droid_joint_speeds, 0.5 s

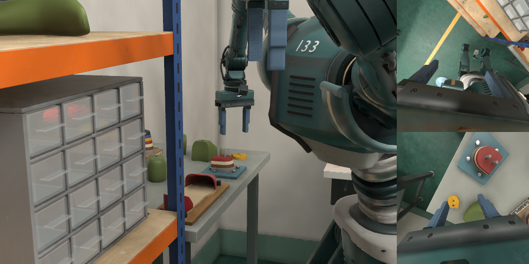R joints -14 133 -78 95 11 37 159, 109 -663 107, 1 1 -100, 94 34 2, 68. L joints 125 55 -67 127 -38 113 -92, 225 201 400, 0 -1 -100, 0 -100 1, 110. Torso joints 379. Base. Camera 394 908 460, -11 -97 -22, -99 11 -1

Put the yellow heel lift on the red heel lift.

[-0.54, -0.35, -0.03, -0.57, 0.67, 0.33, 0.10, 0.38, 0.01, 0.00, 0.00, 0.00, 0.01, 0.00, 0.00, 0.00, -0.002, 0.000, 0.000, 0.000]
